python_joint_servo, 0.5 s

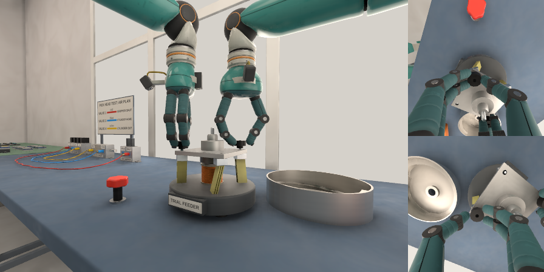R joints 127 37 -81 65 105 -94 -43, 585 -30 132, 0 0 -100, -15 99 0, 23, tips 0 -20 145, 12 20 147, -12 20 146. L joints 141 51 -107 84 -58 78 53, 551 91 130, 0 -1 -100, 100 -1 0, 16, tips 0 16 145, 12 -17 146, -12 -17 146. Torso joints 397. Base. Camera 187 9 145, 99 10 -2, 10 -99 0
right.servo_j([2.209, 0.651, -1.420, 1.132, 1.833, -1.644, -0.759])
right.gripper.move(0.023)
right.move_thumb(0.000, -0.020, 0.145)
right.move_index(0.012, 0.020, 0.147)
right.move_middle(-0.012, 0.020, 0.146)
left.servo_j([2.456, 0.882, -1.867, 1.463, -1.018, 1.360, 0.924])
left.gripper.move(0.016)
left.move_thumb(0.000, 0.016, 0.145)
left.move_index(0.012, -0.017, 0.146)
left.move_middle(-0.012, -0.017, 0.146)
torso.move(0.397)
base.move(0.000, 0.000, 0.000)

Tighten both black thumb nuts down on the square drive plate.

right.servo_j([2.184, 0.638, -1.363, 1.121, 1.786, -1.676, -1.909])
right.gripper.move(0.026)
right.move_thumb(0.000, -0.022, 0.145)
right.move_index(0.012, 0.021, 0.147)
right.move_middle(-0.012, 0.021, 0.146)
left.servo_j([2.365, 0.900, -1.710, 1.471, -1.119, 1.442, -0.179])
left.gripper.move(0.001)
left.move_thumb(0.000, 0.008, 0.142)
left.move_index(0.012, -0.011, 0.144)
left.move_middle(-0.012, -0.011, 0.144)
